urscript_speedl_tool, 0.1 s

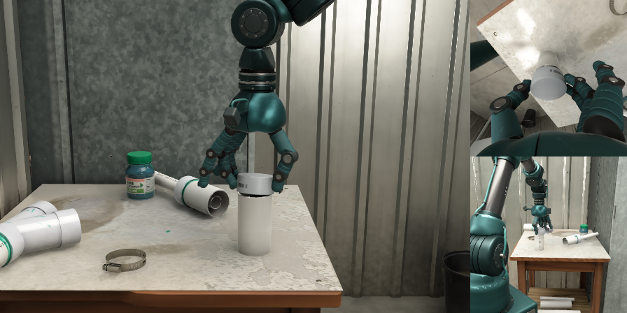R 35 244 884, 0 100 1, -92 -1 39, 53, tips 0 -38 144, 35 78 145, 12 33 146, -12 34 146, -35 84 143. Camera 366, 0 23 97, 100 -1 0

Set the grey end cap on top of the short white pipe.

speedl(in_tool([0.015, -0.003, 0.009, 0.04, -0.36, 0.00]), a=5)
rq_move(178)
set_thumb([0.000, 0.000, 0.000])
set_index([0.000, 0.000, 0.000])
set_middle([0.000, 0.000, 0.000])
set_ring([0.000, 0.000, 0.000])
set_little([0.000, 0.000, 0.000])
